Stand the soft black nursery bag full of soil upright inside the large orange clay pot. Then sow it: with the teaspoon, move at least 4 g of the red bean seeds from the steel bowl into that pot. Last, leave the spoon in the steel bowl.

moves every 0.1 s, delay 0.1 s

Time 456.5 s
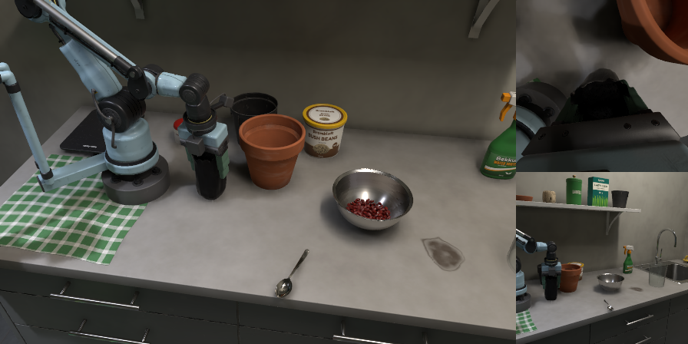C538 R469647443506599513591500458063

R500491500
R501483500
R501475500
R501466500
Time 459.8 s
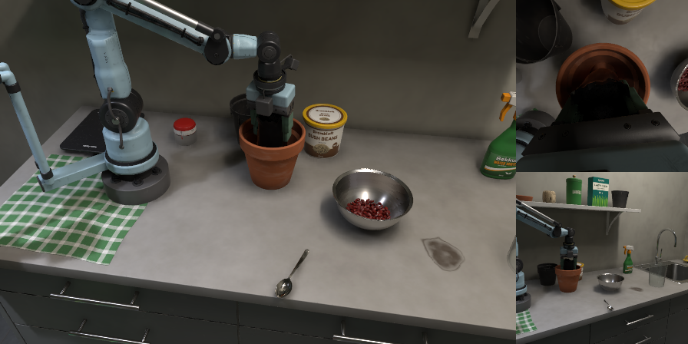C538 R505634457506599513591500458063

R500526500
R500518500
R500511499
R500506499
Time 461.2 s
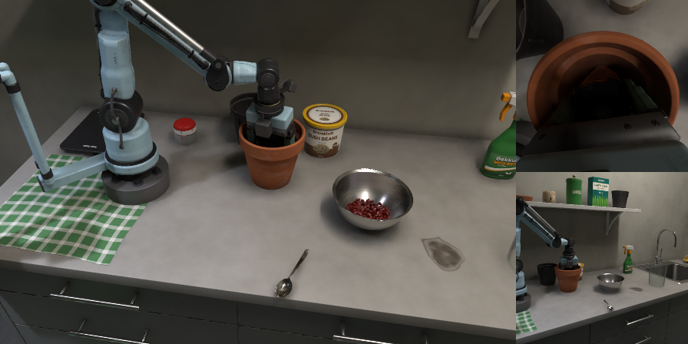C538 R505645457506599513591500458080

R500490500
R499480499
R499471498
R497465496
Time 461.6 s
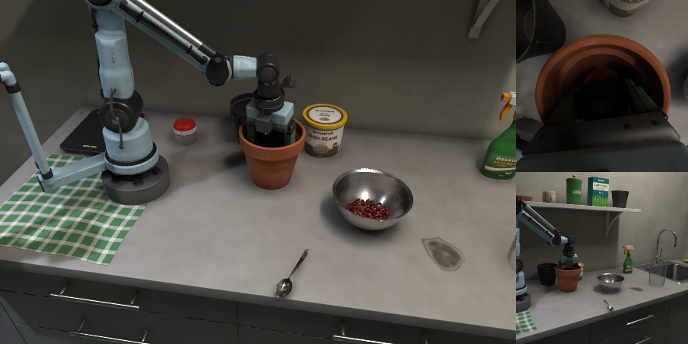C538 R505639457506599513591500458080

R494464493
R489467485501500500500
R486473475502501500500
R489481463503502500500
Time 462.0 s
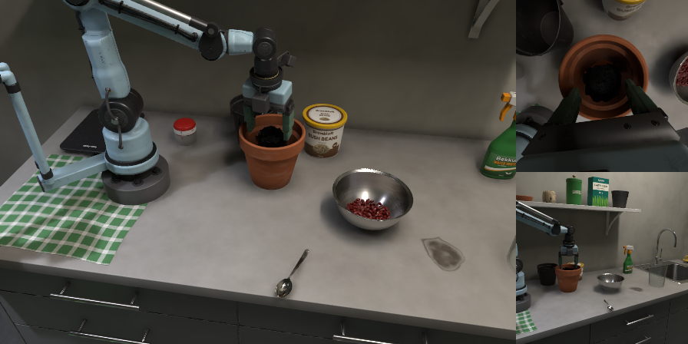C538 R502627454506599513591500458080

R495489454504502500500
R503495448505502499500
R509498445505502498500
R512500444504502498500
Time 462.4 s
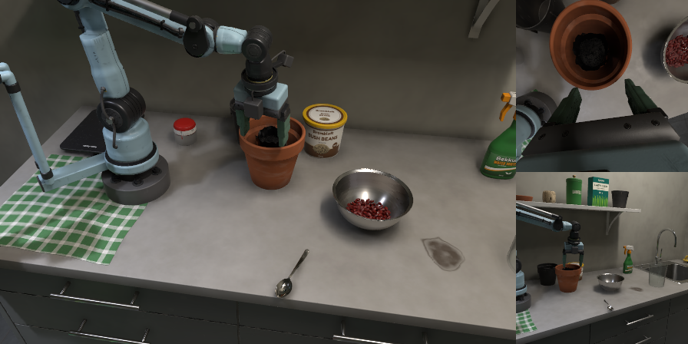C538 R500621434508598520590502456080

R513502445504502498500
R514509447503502497500
R515517452503502497500
R515528459502502498500
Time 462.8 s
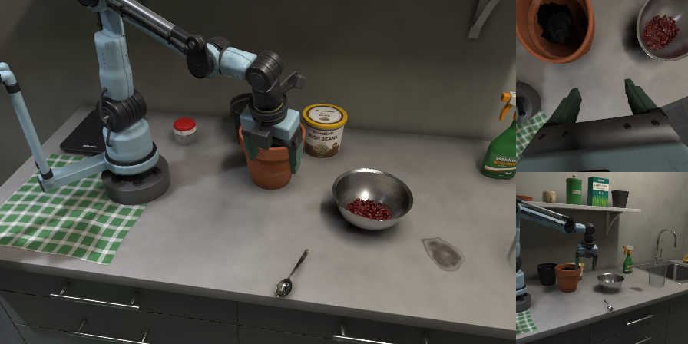C538 R505622415511596525589502454080

R515537464502501498500
R515544468502501498500
R516545470502501498500
R515543472
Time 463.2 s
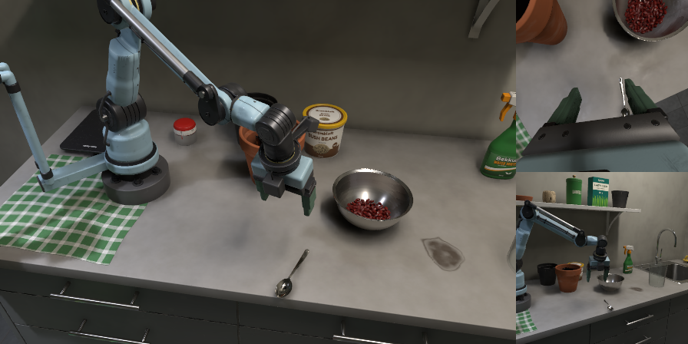C538 R512638398515595529588501452080

R513539475501501499500
R509529481
R507519488500501499500
R504509494
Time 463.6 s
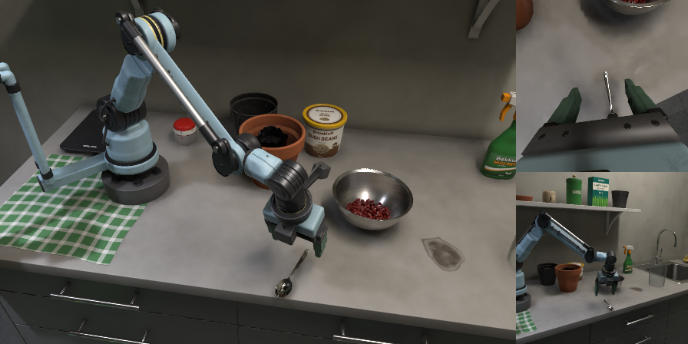C538 R517652389516594530587501451080

hold
hold
hold
R500505500500500500460
R500511500500500500460
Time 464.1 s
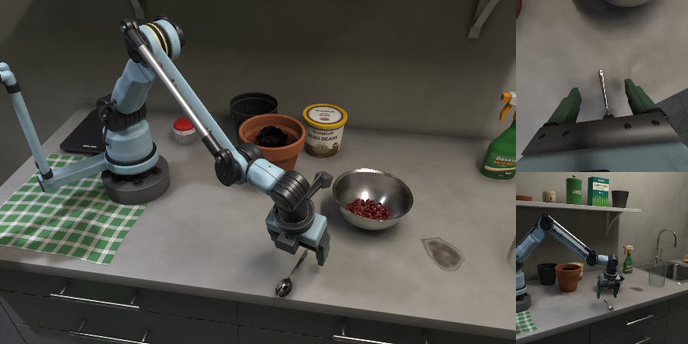C538 R517654388517594530587500451080

R500516500500500500460
R500518500
R500515500
R500509500500500500460
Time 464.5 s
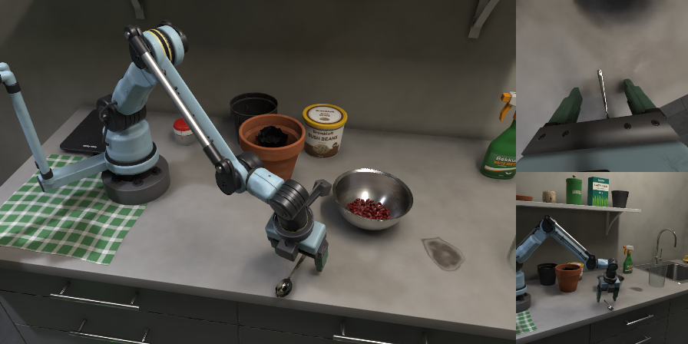C538 R517660388517594530587500451063

R500504500500500500472
hold
hold
hold
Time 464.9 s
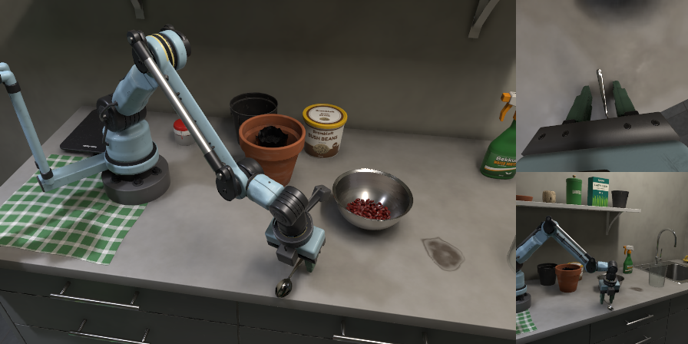C538 R517662388517594530587500451040

hold
hold
R500501500500500500472
hold
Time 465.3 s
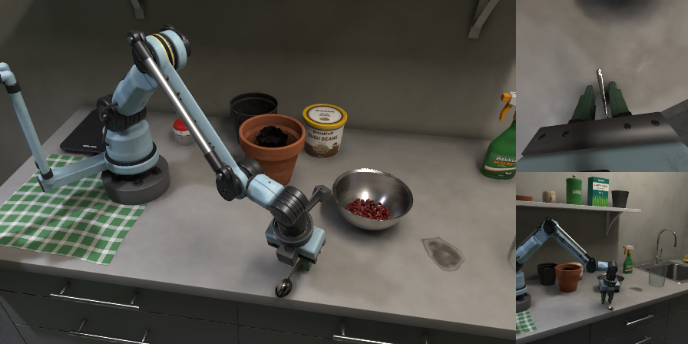C538 R517662388517594530587500451014

R500501500
hold
R500499500
R500496500
R503488502501501499500
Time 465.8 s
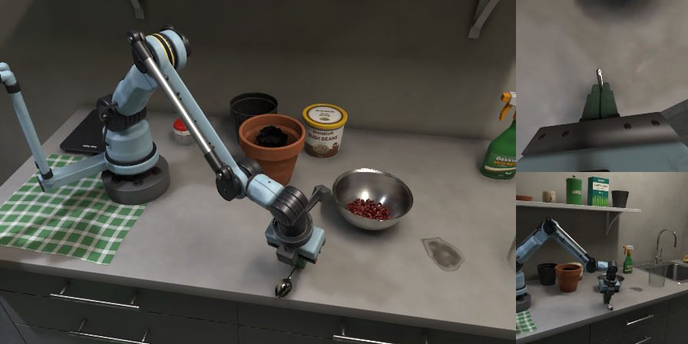C538 R517661388517594530587500451007

R507478505502502498500
R514468509505505497500
R522460514507508496500
R528456518509510494500
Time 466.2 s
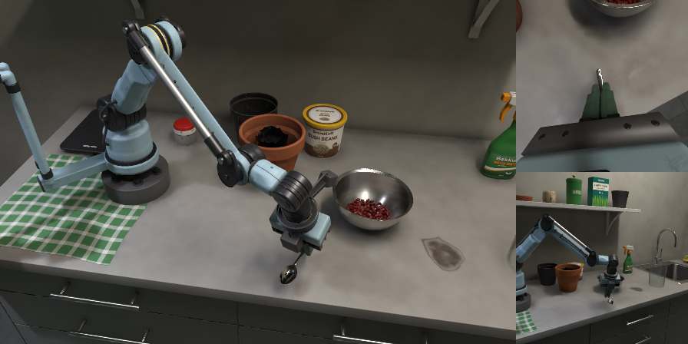C538 R522650391522591534584500445007

R532454521510511492500
R536457522511513491500
R539463524511514490500
R543473525512516488500
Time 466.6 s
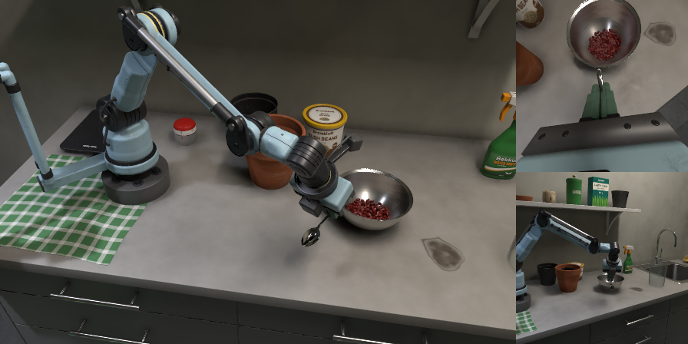C538 R534634399536584541575500434007

R548482528513517486500
R551490529512518485500
R553495530512519483500
R554499529511520482500
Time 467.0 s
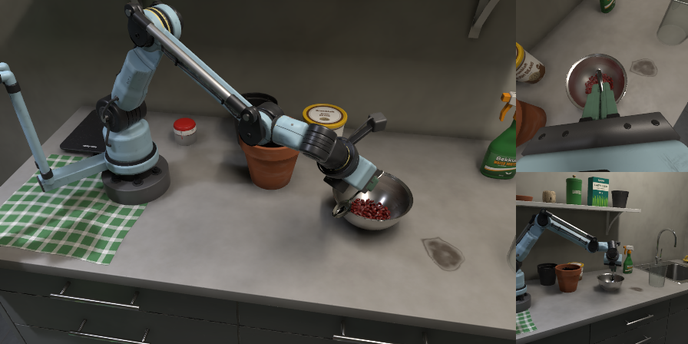C538 R554627410560568542557500418007

R553502528509520481500
R550505527508519482500
R545506524506517483500
R536506519504514486500
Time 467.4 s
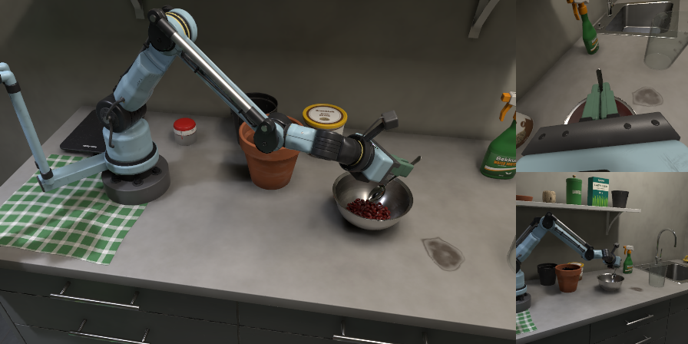C538 R575628421584545530533500406007

R525505513502510490500
R515504508501506494500
hold
hold
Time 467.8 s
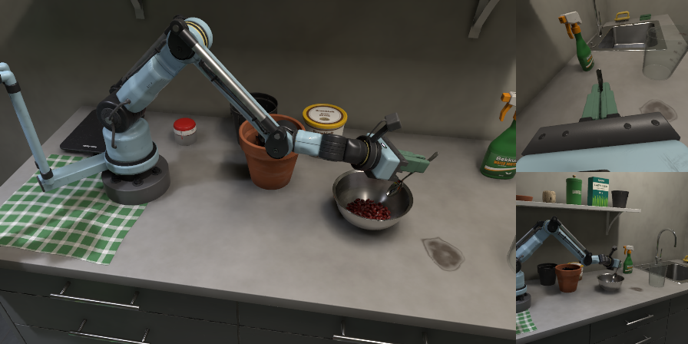C538 R584630426592533520521500402007

hold
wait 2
R494507499499500496500
R487514499497500493500
R483519499497500491500
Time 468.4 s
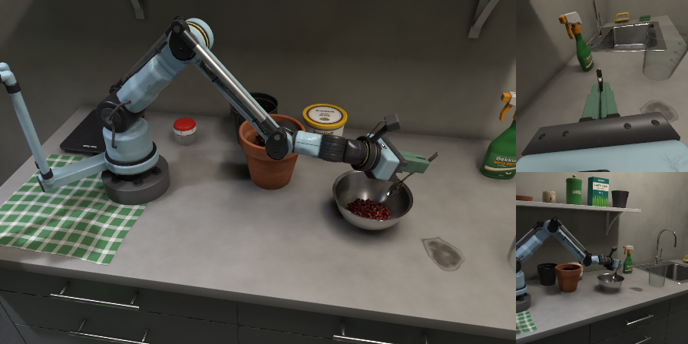C538 R582632426593530520521498402007

R483520500497499492500
R486519499
R490516499
R494513498500500504500
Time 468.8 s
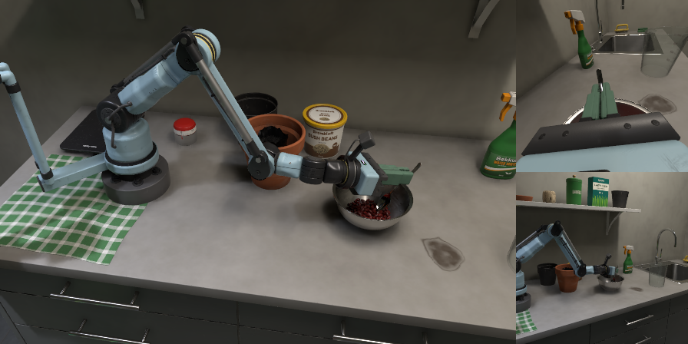C538 R577638426596522520521493403007

R495511497501500508500
R496510496502500512500
R497510495502501514500
R496509496501501513500
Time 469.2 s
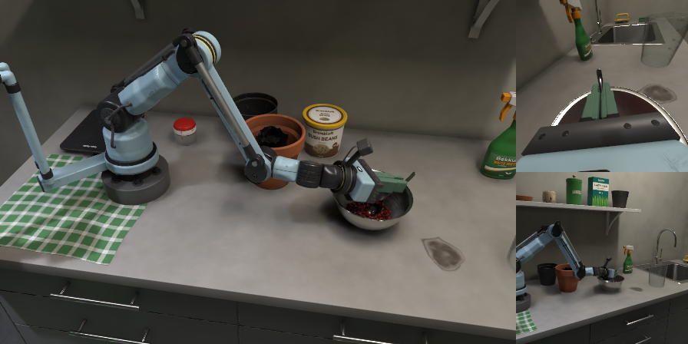C538 R574643424592533520522497402007

R494507498500500510500
R492505498499500509500
R492505498498500508500
R492504499498500509500
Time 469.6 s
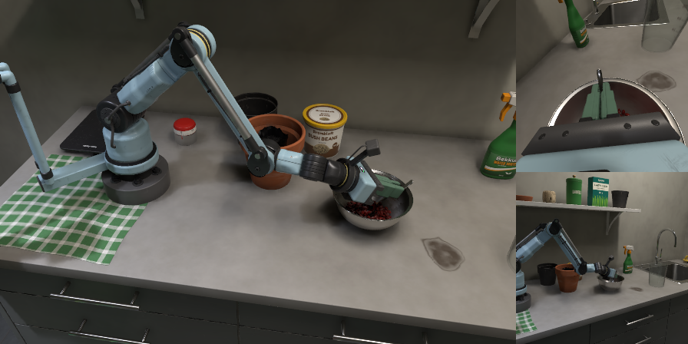C538 R572646423587546519522500402007

R493503499498500509500
R493502499498500510500
R494502498498500510500
R494501499498500510500
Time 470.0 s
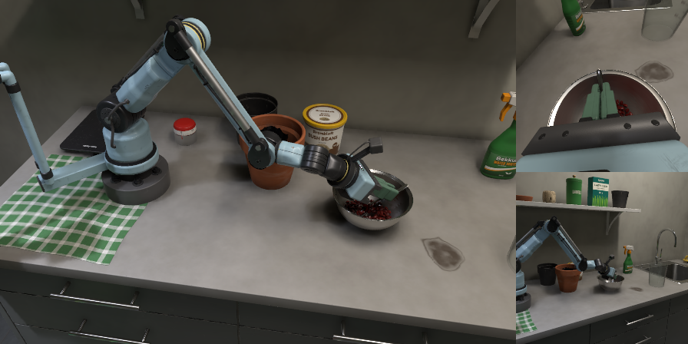C538 R569647423580557518522500402007

R494500499497500510500
R495500499497500512500
R496501499497500513500
R498503499497500514500
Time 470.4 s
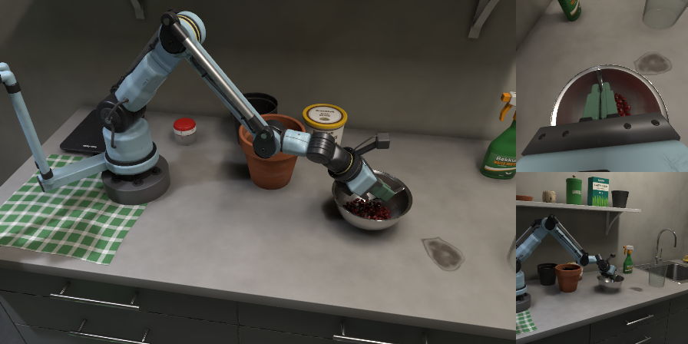C538 R567648422572568516522500402007

R498504500497500515500
R499504500497500516500
R498503500496500515500
R498501499497500514500
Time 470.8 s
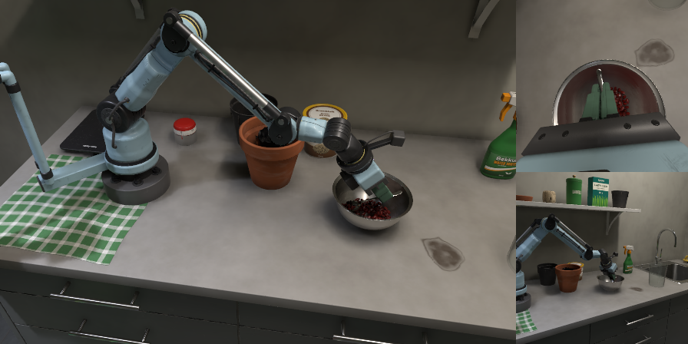C538 R566649422554583512522500402007

R498497499497500512500
R499489499
R499482500499500503500
R499481500
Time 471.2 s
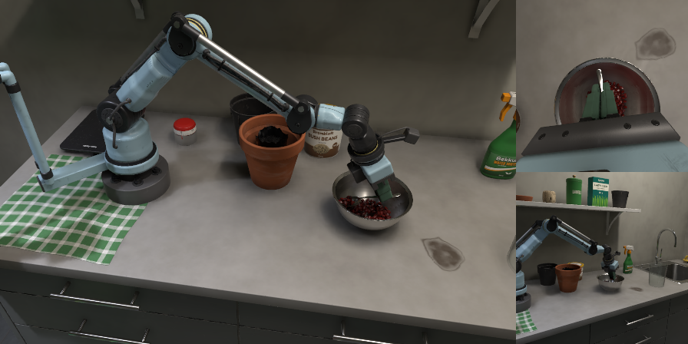C538 R565646422542590509522500402007

R499485500
R500491500
hold
hold
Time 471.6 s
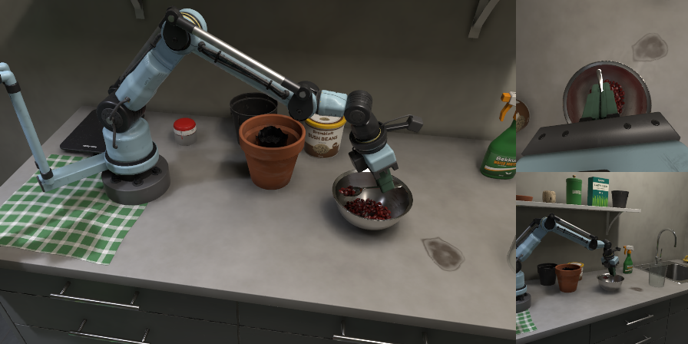C538 R565641422542590509522500402007

hold
hold
R498496503500499501500
R496492506500498502500
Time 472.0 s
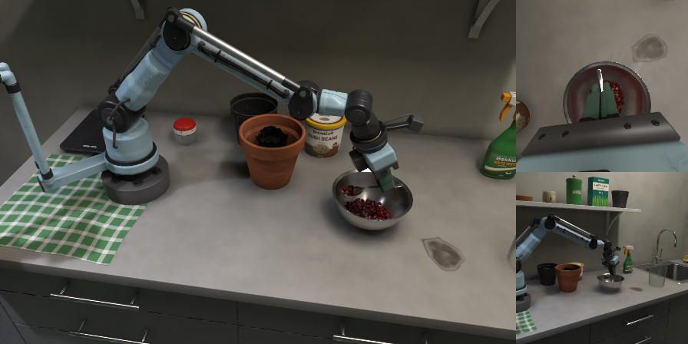C538 R565641422542590509522500402007

R493484512499495504500
R490478516499493505500
R487473521498491506500
R484473523498491506500
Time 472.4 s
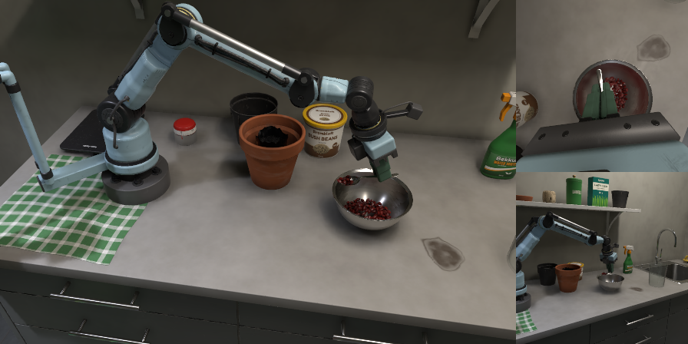C538 R562634427536593511529500404007

R481476527498489505500
R479482531498487504500
R475489536499485503500
R472494538500484501500
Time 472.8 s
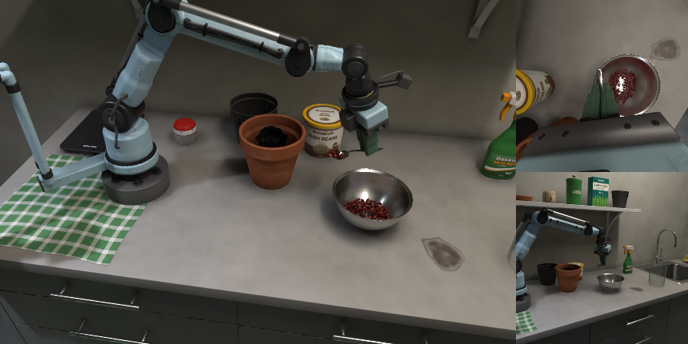C538 R554625438528595513544499410007

R470497539500483500500
R469499540500482500500
R468499540500482501500
R467499539501483500500
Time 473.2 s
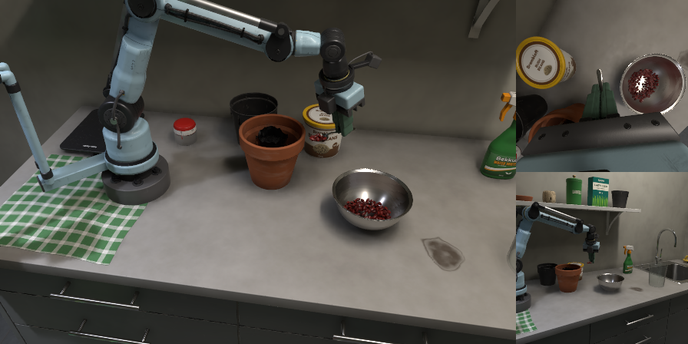C538 R542624454524595519564499423007

R467498537502484499500
R468498535504484498500
R469497534506484497500
R471497532507485495500
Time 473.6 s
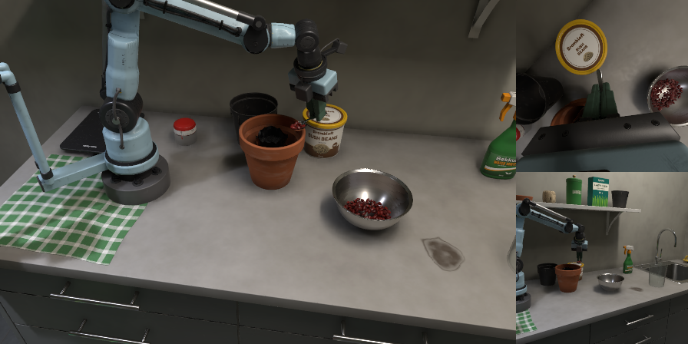C538 R530624467521594525578499437007

R473498528509487494500
R476498523510488494500
R482499515513492494500
R489500508515495493500
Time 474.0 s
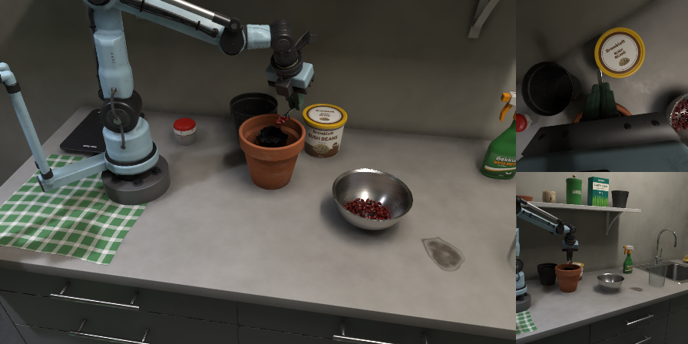C538 R519623479522589540588499453007

R494499502517498492500
R497497498518499491500
R499494496519500492500
R499491495519500493500
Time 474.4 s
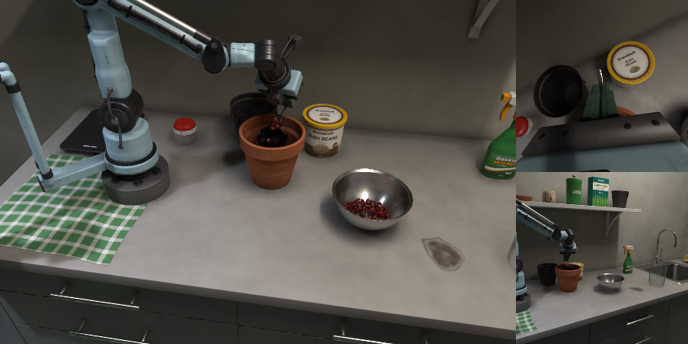C538 R516622480530572562590499457007

R499489494520500494500
R499488492520501496500
R500488490521501498500
R501488489521501500500
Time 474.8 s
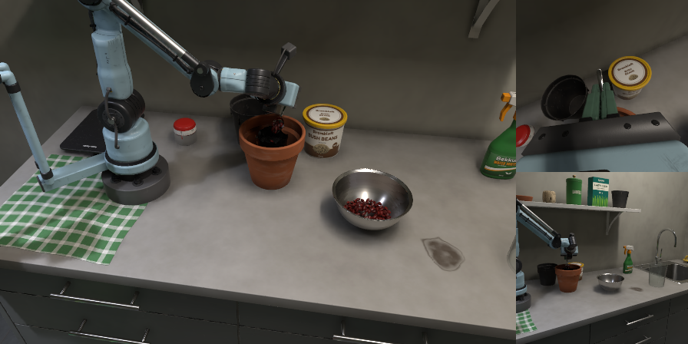C538 R515618477535550579590505457007

R502488487522502500500
R502488485522503500500
R502488483523504500500
R502488482524504500500
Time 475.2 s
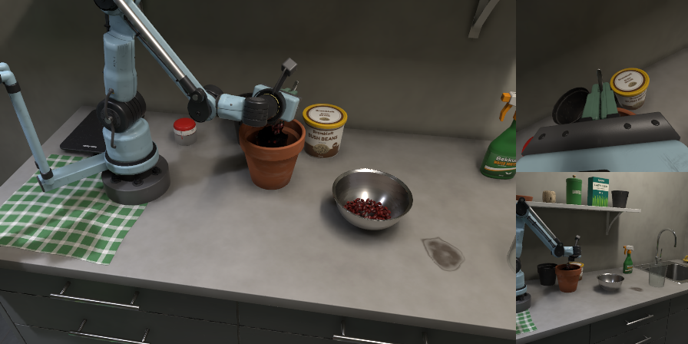C538 R516613472538523589589517457007

R502489482523505500500
R501492483520505500500
R501495487515504501500
R501497491510503501500
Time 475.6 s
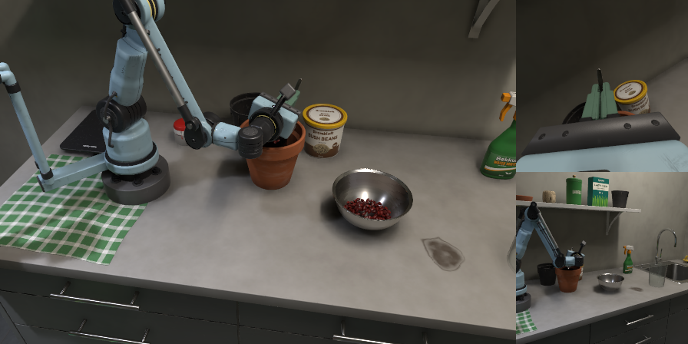C538 R517609465544499590586529459007

hold
hold
R500500500
R500500500500500499500
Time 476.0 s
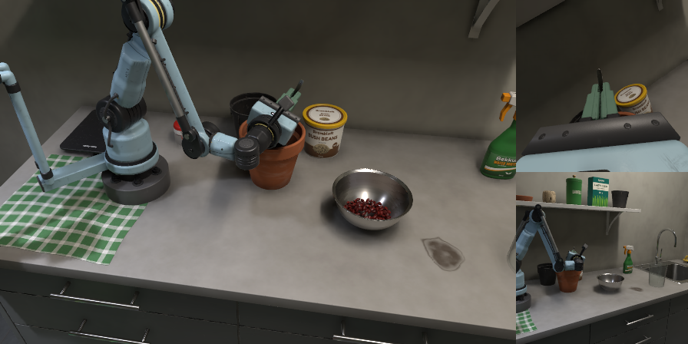C538 R517608463546491588585534459007

hold
hold
hold
R500498503496498501500
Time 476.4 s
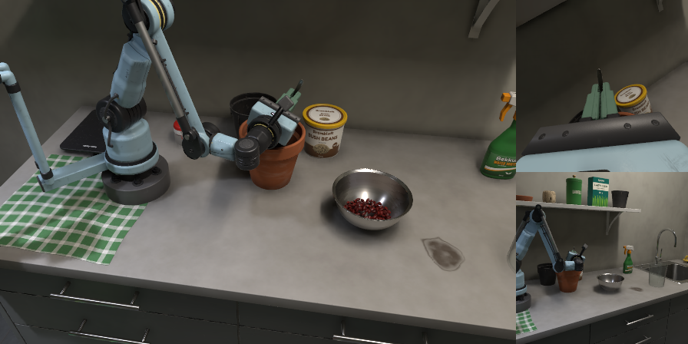C538 R517608463546491588585533459007

R500497506492497503500
R501497510485495504500
R502497512479494506500
R509497508476496507500
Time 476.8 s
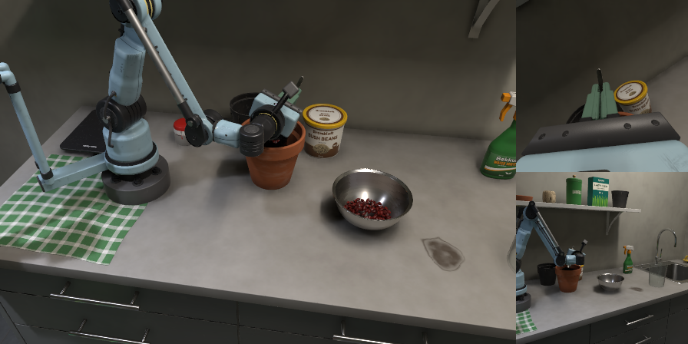C538 R517607467540510591586530459007

R519498502476500507500
R533499491479507505500
R544500481484513502500
R551502473489517498500
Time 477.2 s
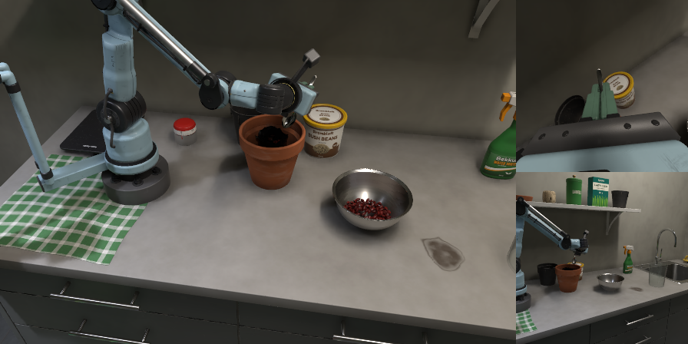C538 R529607464544539581581522445007

R553504468492519495500
R553509465495521494500
R551515464496522493500
R550521463496522492500
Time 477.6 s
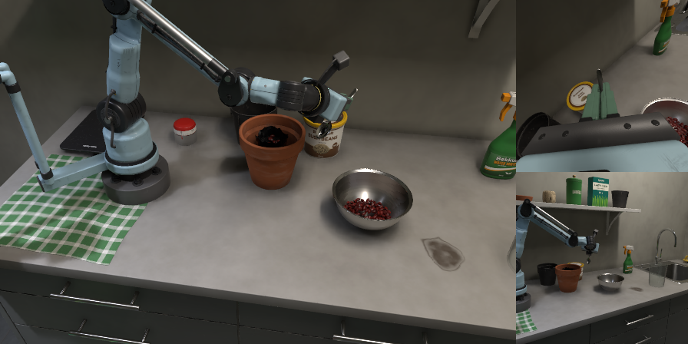C538 R550610451566541562564511424007

R548524464496521491500
R547526464496520491500
R546527465496520492500
R544527466496520493500
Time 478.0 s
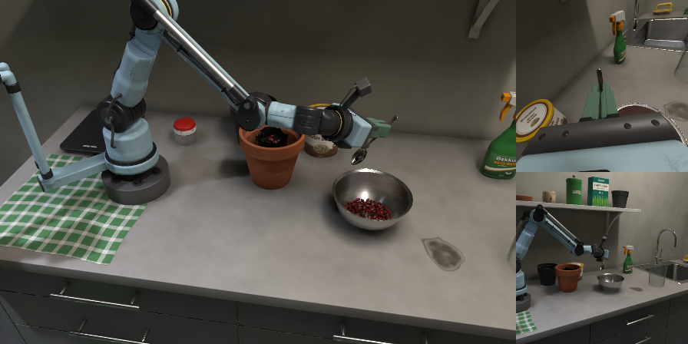C538 R569620437585536539542500409007

R539524469496518493500
R530519476497514495500
R520513484498510496500
R510508492
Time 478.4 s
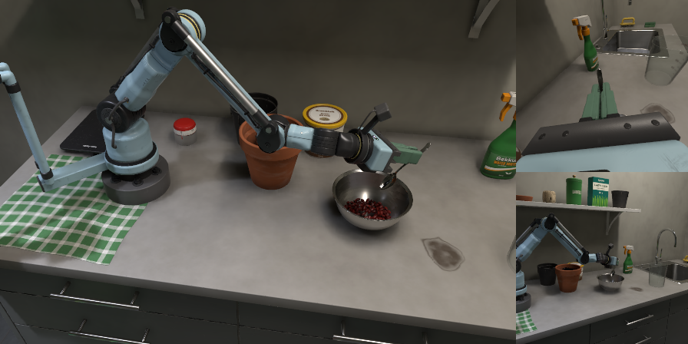C538 R581627428593531520524493403007

hold
hold
hold
R497504500501496499500
R494509501503492497500
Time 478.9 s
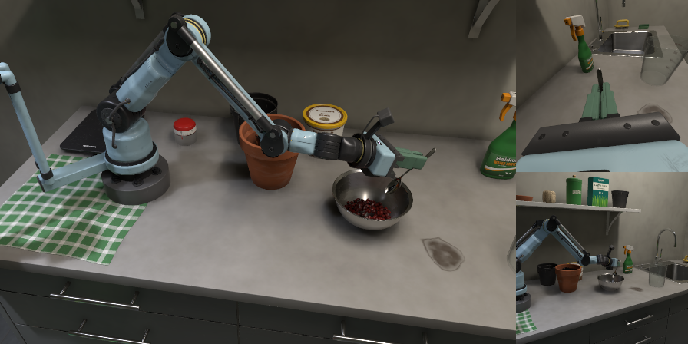C538 R582628427594530519522492403007

R491513502505488494500
R490515503506485493500
R489516501507485494500
R489517500506487495500
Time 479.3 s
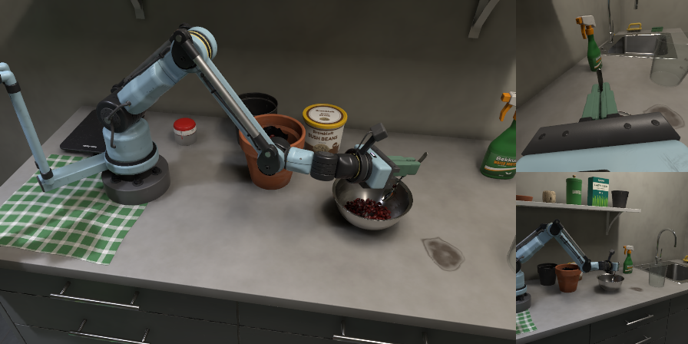C538 R579633428591522534535496407007

R490516499
R492515498501497499500
R493514497499499502500
R495513497497500505500
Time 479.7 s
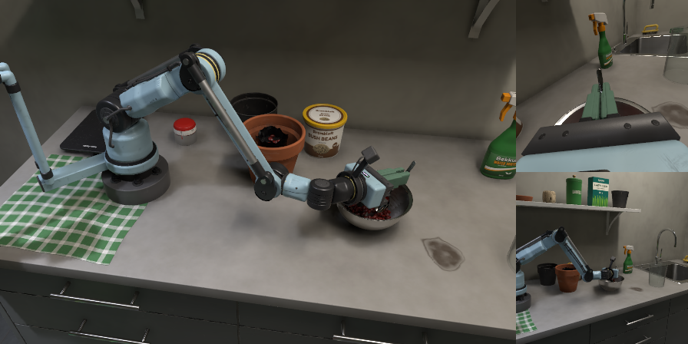C538 R575640427588516546546499411007

R496511498495500510500
R497510498494500512500
R496509498494500512500
R495508498494500510500
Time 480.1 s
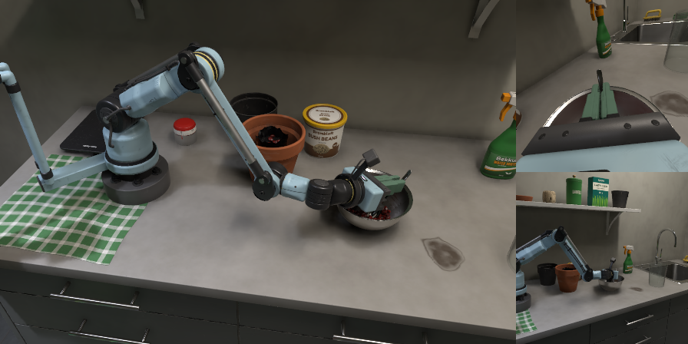C538 R574643426585528545547499412007

R494506497495500509500
R493505497496500509500
R493505497496500509500
R493504498495500508500
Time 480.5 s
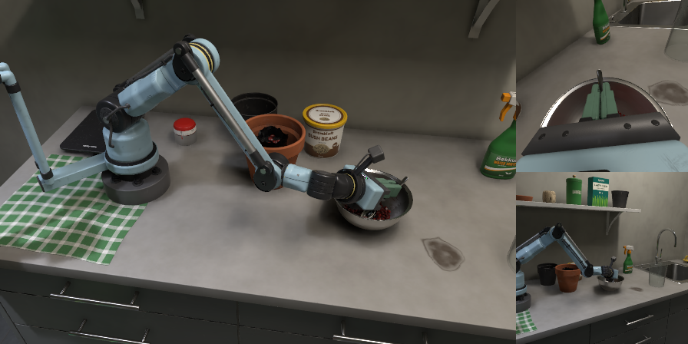C538 R571646425580542542547499412007

R493503498495500508500
R493501498496501509500
R493501499496500510500
R494501500495500510500
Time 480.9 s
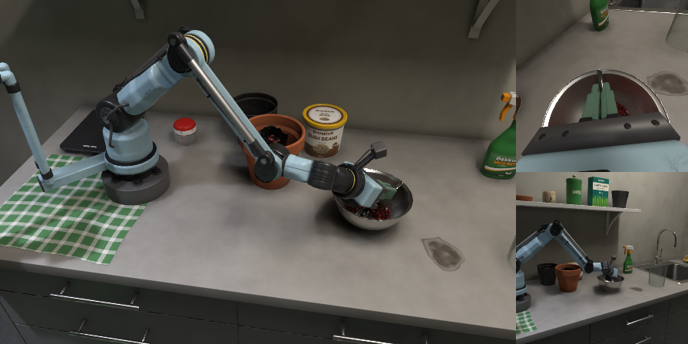C538 R568647424575554539546499411007

R495501500494500510500
R496501500494500511500
R496502500493500513500
R497503500493500514500
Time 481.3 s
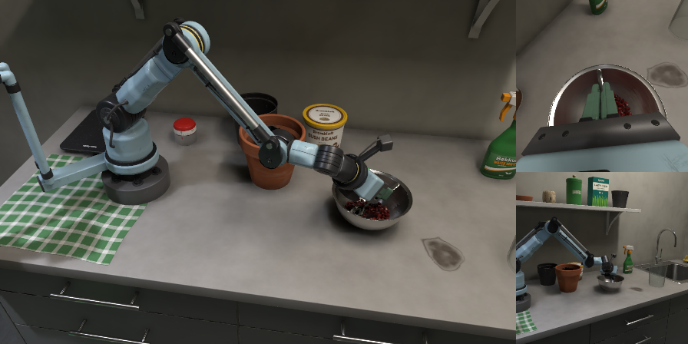C538 R566648424566567534547499412007

R498504500493500514500
R498504499493500514500
R498502499493500513500
R498498500494500511500
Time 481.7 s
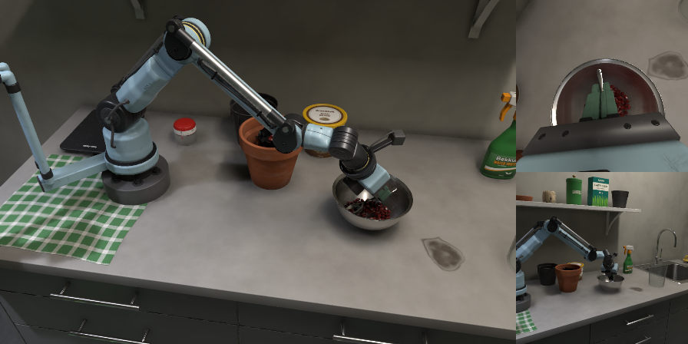C538 R565649424549583526547500412007

R499490500496500507500
R499482500
R499481500
R499484499500500500500
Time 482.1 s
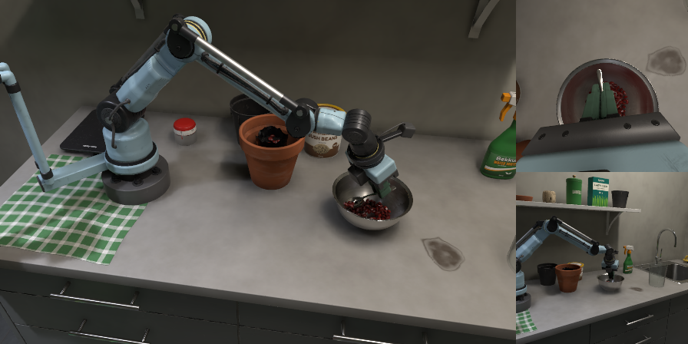C538 R564645424542588522547499412007

R500491499
R500496500
hold
hold
